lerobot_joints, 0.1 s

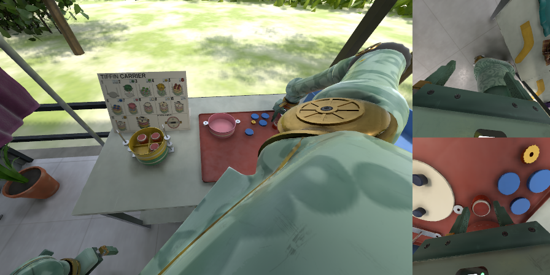R joints 68 101 -115 69 135 -53 -114, 152 -726 841, -1 0 -100, 99 -15 -1, 54. L joints 2 5 -9 112 55 -135 61, 343 218 769, 0 0 -100, 0 -100 0, 110. Torso joints 356. Base. Head -50 52. Camera 108 -58 1386, 40 -47 -78, -76 -65 0
{"right_j1.pos": 68.1, "right_j2.pos": 101.1, "right_j3.pos": -114.7, "right_j4.pos": 69.0, "right_j5.pos": 134.8, "right_j6.pos": -53.3, "right_j7.pos": -113.7, "right_grip.pos": 49, "left_j1.pos": 1.6, "left_j2.pos": 5.4, "left_j3.pos": -8.6, "left_j4.pos": 111.7, "left_j5.pos": 55.5, "left_j6.pos": -135.4, "left_j7.pos": 61.0, "left_grip.pos": 100, "t1.pos": 356.4, "forward.pos": 0.0, "left.pos": 0.0, "turn_left.pos": 0.0, "pan.pos": -49.6, "tilt.pos": 51.5}

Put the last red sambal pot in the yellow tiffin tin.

{"right_j1.pos": 68.0, "right_j2.pos": 100.2, "right_j3.pos": -116.0, "right_j4.pos": 68.5, "right_j5.pos": 135.5, "right_j6.pos": -51.9, "right_j7.pos": -114.6, "right_grip.pos": 49, "left_j1.pos": 1.6, "left_j2.pos": 5.4, "left_j3.pos": -8.6, "left_j4.pos": 111.7, "left_j5.pos": 55.5, "left_j6.pos": -135.4, "left_j7.pos": 61.0, "left_grip.pos": 100, "t1.pos": 356.4, "forward.pos": 0.0, "left.pos": 0.1, "turn_left.pos": 0.0, "pan.pos": -49.6, "tilt.pos": 51.5}
